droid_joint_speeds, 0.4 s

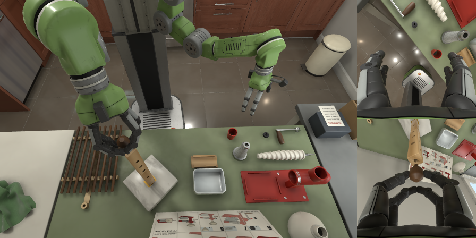R joints -20 46 57 36 116 150 32, 658 10 461, 42 12 -90, -28 96 0, 23, tips 19 -19 146, 18 20 146, -18 5 141, -18 -5 141. L joints 43 -22 86 58 124 143 -144, 401 489 210, 15 13 -98, 71 -71 2, 126, tips 18 74 147, 18 -74 147, -18 -74 147, -18 74 147. Torso joints 689. Base. Camera 831 125 854, -50 4 -86, 11 99 -2

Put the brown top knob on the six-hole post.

[0.01, -0.09, 0.09, -0.04, 0.09, -0.10, 0.08, 0.94, 0.000, 0.000, 0.000, 0.000, 0.000, 0.000, 0.000, 0.000, 0.000, 0.000, 0.000, 0.000, 0.00, 0.02, -0.01, 0.02, -0.03, 0.04, -0.03, 0.00, 0.000, 0.000, 0.000, 0.000, 0.000, 0.000, 0.000, 0.000, 0.000, 0.000, 0.000, 0.000, -0.004, 0.000, 0.000, 0.000]
